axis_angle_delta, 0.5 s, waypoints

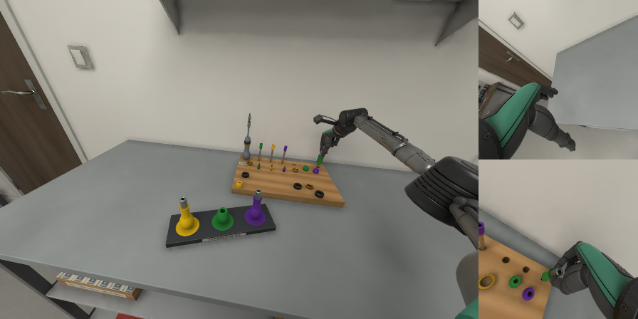R 619 -628 110, 1 0 -100, 84 -54 1, 5, tips 15 32 124, 16 59 125, 6 44 70, -10 40 61, -21 39 55. L 507 329 287, 0 0 -100, -100 0 0, 96, tips 15 12 123, 21 -106 124, 4 -106 125, -13 -107 122, -28 -104 102. Base. Head -20 23. Camera 154 -32 436, 80 -32 -51, -35 -94 5

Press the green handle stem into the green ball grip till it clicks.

right position: -3.0 10.3 3.1; rotation: 0.04 0.00 1.00 9.3; gripper: 0.0; thumb: 0.1 1.2 -0.3; index: 0.2 -1.1 -0.4; middle: 0.0 0.0 -0.5; ring: 0.0 0.1 -0.3; little: 0.0 0.1 -0.3
left position: 0.0 0.0 0.0
base: 0.0 0.0 0.0
